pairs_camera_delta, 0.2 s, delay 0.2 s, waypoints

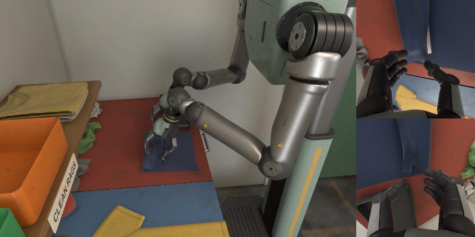R -75 18 1156, -40 79 47, -92 -30 -27, 34, tips 0 -27 145, 23 25 147, 0 25 147, -23 25 146. L -78 121 995, -34 80 50, 94 34 9, 36, tips 0 27 145, 23 -26 147, 0 -26 147, -23 -26 147. Base. Camera 1511, -3 -84 -54

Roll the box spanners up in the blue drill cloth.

R: position x=+1 y=-26 z=+19 rotation rx=+0.6 ry=+0.2 rz=-0.2 grip=+8 thumb thumb_x=+0 thumb_y=-4 thumb_z=+0 index index_x=+0 index_y=+4 index_z=+0 middle middle_x=+0 middle_y=+4 middle_z=+0 ring ring_x=+0 ring_y=+4 ring_z=+0 | L: position x=-7 y=-12 z=+7 rotation rx=+0.2 ry=+0.2 rz=-5.3 grip=+8 thumb thumb_x=+0 thumb_y=+5 thumb_z=+0 index index_x=+0 index_y=-5 index_z=+0 middle middle_x=+0 middle_y=-5 middle_z=+0 ring ring_x=+0 ring_y=-5 ring_z=+0 | base forward=+0 left=+0 turn_left=+0.0
